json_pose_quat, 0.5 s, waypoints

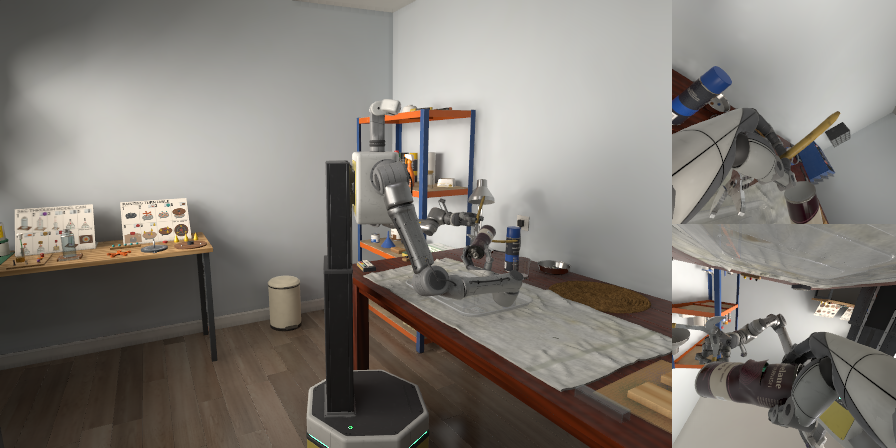R 464 -57 219, 11 53 84, -72 63 -31, 54, tips 13 16 134, 25 87 136, 7 85 135, -11 81 131. L 534 162 297, 19 -98 2, -98 -18 7, 0, tips 19 -44 120, 19 -65 123, 7 -48 68, -11 -46 60. Base. Camera -145 -1745 660, 1 98 -19, 100 -2 -2
{"right": {"position": [0.464, -0.057, 0.219], "rotation": [0.888, -0.236, 0.156, 0.363], "gripper": 0.054, "thumb": [0.013, 0.016, 0.134], "index": [0.025, 0.087, 0.136], "middle": [0.007, 0.085, 0.135], "ring": [-0.011, 0.081, 0.131]}, "left": {"position": [0.534, 0.162, 0.297], "rotation": [0.475, 0.555, -0.427, 0.533], "gripper": 0.000, "thumb": [0.019, -0.044, 0.120], "index": [0.019, -0.065, 0.123], "middle": [0.007, -0.048, 0.068], "ring": [-0.011, -0.046, 0.060]}, "base": [0.000, 0.000, 0.000]}

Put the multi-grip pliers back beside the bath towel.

{"right": {"position": [0.463, -0.058, 0.129], "rotation": [0.844, -0.476, 0.049, 0.242], "gripper": 0.040, "thumb": [0.014, 0.067, 0.116], "index": [0.023, 0.055, 0.128], "middle": [0.006, 0.070, 0.132], "ring": [-0.011, 0.076, 0.130]}, "left": {"position": [0.534, 0.162, 0.298], "rotation": [0.473, 0.554, -0.429, 0.534], "thumb": [0.021, -0.072, 0.105], "index": [0.026, -0.033, 0.101], "ring": [-0.011, -0.045, 0.061]}}
